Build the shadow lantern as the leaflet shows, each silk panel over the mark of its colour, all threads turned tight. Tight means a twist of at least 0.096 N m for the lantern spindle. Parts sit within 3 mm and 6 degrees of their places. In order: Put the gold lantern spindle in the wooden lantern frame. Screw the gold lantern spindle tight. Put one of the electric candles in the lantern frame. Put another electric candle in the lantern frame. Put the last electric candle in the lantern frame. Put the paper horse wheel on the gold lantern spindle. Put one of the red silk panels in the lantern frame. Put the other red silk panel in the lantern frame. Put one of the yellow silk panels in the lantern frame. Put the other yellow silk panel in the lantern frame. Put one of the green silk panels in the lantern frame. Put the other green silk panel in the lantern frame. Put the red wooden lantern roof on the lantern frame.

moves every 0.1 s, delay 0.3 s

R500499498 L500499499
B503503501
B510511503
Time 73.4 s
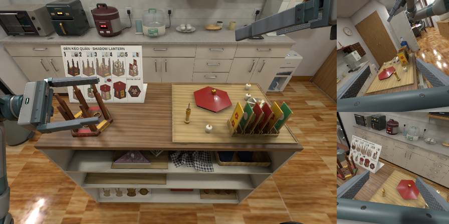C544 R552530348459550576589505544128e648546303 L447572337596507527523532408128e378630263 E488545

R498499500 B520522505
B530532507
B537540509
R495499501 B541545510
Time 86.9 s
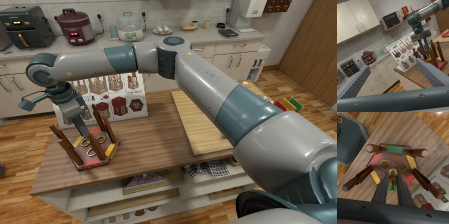C544 R420619341501600500433500574021e504551358 L348572268523507597592531476128e379630171 E472545

hold
hold
R502498500
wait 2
R502502499
R502505499
R502508499
R502508500
R502508500
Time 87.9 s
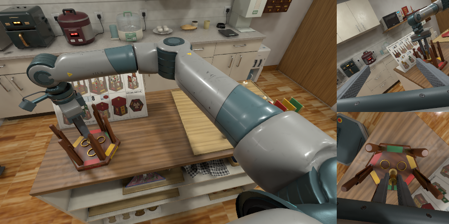C544 R420619341501600500433500574021e504551358 L348572268524507597592531476128e379630171 E472545

R502508499
R502507499
R501507499
hold
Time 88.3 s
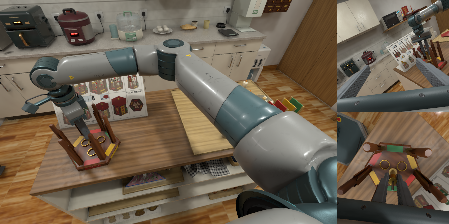C544 R421622341501600500433500574021e504553358 L348572268523507597592531476128e379630171 E472545

hold
hold
hold
R502500499500522500500
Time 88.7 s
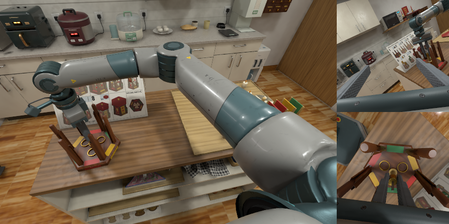C544 R421624341501600500433500574021e504554358 L348572268523507597592531476128e379630171 E472545

R502500499500545500500
R502500499500563500500
R502500499500571500500
R502500499500574500500
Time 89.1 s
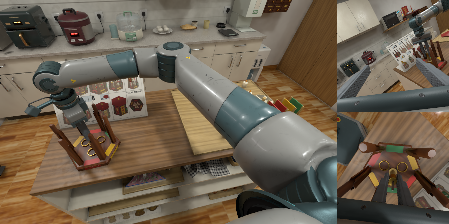C544 R421624341501600500440500580021e504554358 L348572268523507597592531476128e379630171 E472545

R502500500500575500500e500499500
R502500500500575500500
R502500500501575500500
R502500500501575500500
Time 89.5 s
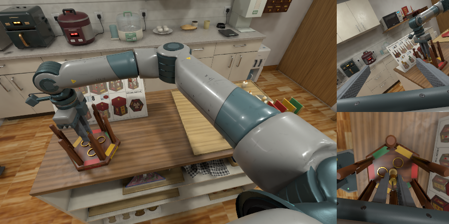C544 R421624341501600500511500599021e504554358 L348572268523507597592531476128e379630171 E472545

R502500500501575500500
R502500500500574500500
R502500500500574500500
R502500500500574500500
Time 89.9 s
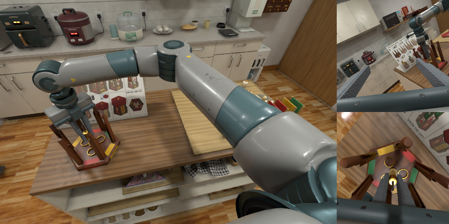C544 R420623341500600500579500561021e504553358 L348571269523507597592531476128e379630171 E472545

R502500500500575499500
R502500500500575499500
R502500500500571499500
R502500500500552499500
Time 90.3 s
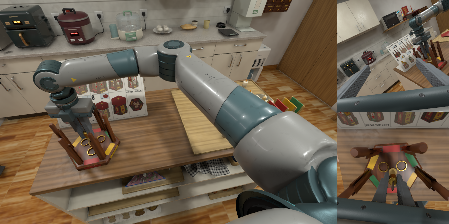C544 R420623341500600500599500485021e504553358 L348571269523507597592531476128e379630171 E472545

R502500500500531499500
hold
hold
hold
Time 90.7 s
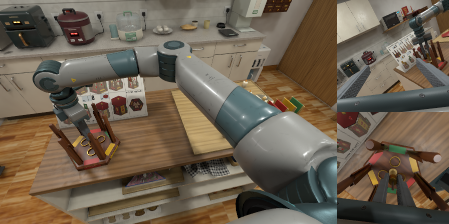C544 R420623341500600500566500425021e504553358 L348571269523507597592531476128e379630171 E472545

hold
R503500500500499500511
hold
R502500499
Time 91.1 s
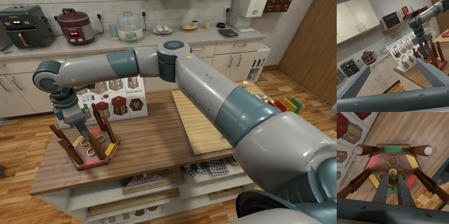C544 R420623341500600500561500420021e504553358 L348571269523507597592531476128e379630171 E472545

hold
R501499499500497500500
R501499499500479500500
R501499500500459500500
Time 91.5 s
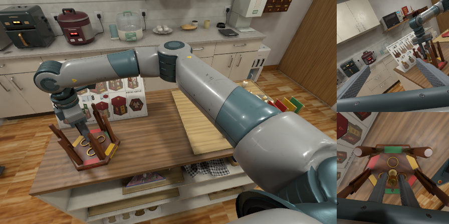C544 R421624341500600500561500421032e504553358 L348571268524507597592531476128e379630171 E472545

R501499500500442500500
R501499499500434500500
R501499499500431500500
R501499499500430500500
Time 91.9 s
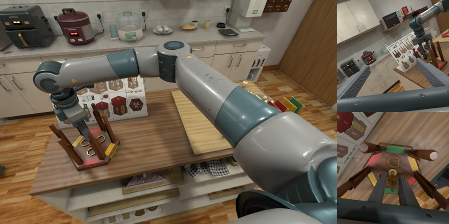C544 R421624341500600500579500438032e504553358 L348571268523507597592531476128e379630171 E472545

R502499500500429501500
R502499500500429501500
R502499500500429501500
R501499499500429500500
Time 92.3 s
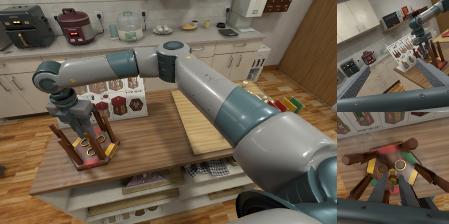C544 R421624341501600500600499507032e504553358 L348571268523507597592531476128e379630171 E472545

R501499499500430500500
R501499499500430500500
R501499500500430500500
R501499500500429500500
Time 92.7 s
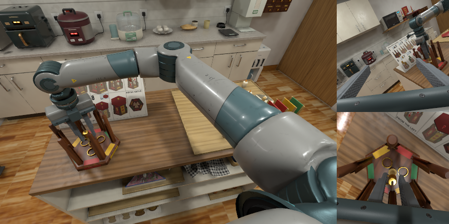C544 R421624341501600500567500575032e504554358 L348571268524507597592531476128e379630171 E472545

R501499500500429500500
R502499499500429501500
R502499499500430501500
R502499500500430500500
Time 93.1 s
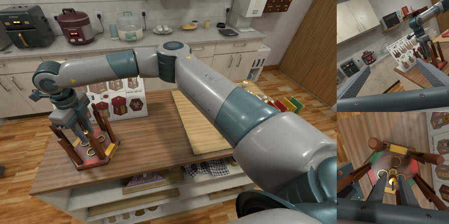C544 R421624341501600500497500600032e504554358 L348571268523507597592531476128e379630171 E472545

R501499500500430500500
R501499500500429500500
R501499499500429500500
R502499499500429500500
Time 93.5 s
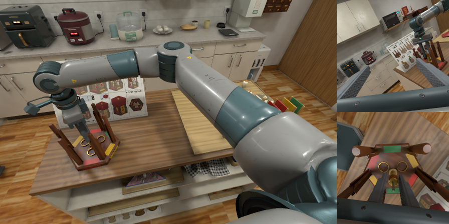C544 R421624341500600500429500570032e504554358 L348571268524507597592531476128e379630171 E472545

R502499499500430500500
R502499500500430500500
R501499500500430500500
R501499500500429500500e498495499
